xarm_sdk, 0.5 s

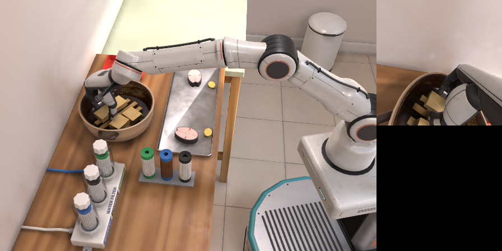R 838 -299 46, 1 0 -100, 63 -77 1, 32, tips 21 29 177, 22 102 178, 9 62 105, -14 57 94, -30 56 84. Base. Camera 748 704 1048, -14 -65 -74, -98 19 1
arm.set_servo_cartesian([837.9, -299.3, 46.0, 179.4, -0.4, 39.3])
arm.set_gripper_position(197)
arm.move_thumb(21.2, 29.2, 177.0)
arm.move_index(21.8, 102.4, 177.8)
arm.move_middle(9.1, 61.7, 105.1)
arm.move_ring(-13.9, 56.8, 94.1)
arm.move_little(-30.3, 55.7, 84.2)
base.move(0.0, 0.0, 0.0)

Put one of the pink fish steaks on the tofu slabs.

arm.set_servo_cartesian([836.8, -299.4, 117.0, 179.3, -0.4, 39.3])
arm.set_gripper_position(193)
arm.move_thumb(21.2, 30.2, 176.0)
arm.move_index(21.6, 102.9, 177.7)
arm.move_middle(9.0, 62.2, 104.6)
arm.move_ring(-13.9, 56.8, 94.0)
arm.move_little(-29.9, 55.7, 84.1)
base.move(-0.1, -0.1, 0.0)
